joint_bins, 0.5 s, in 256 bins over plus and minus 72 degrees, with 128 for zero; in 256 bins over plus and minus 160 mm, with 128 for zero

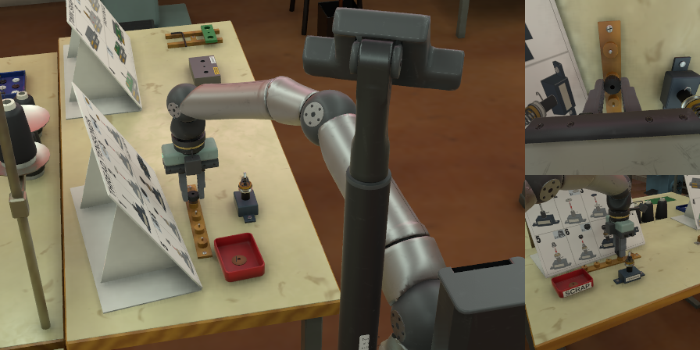R joints -8 61 38 59 -35 70 -140, 652 289 40, 0 0 -100, 4 -100 0, 24. Torso joints 468. Camera -858 427 1143, 80 -15 -57, -20 -98 -2

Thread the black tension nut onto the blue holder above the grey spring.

139 114 136 136 130 136 104 1 128
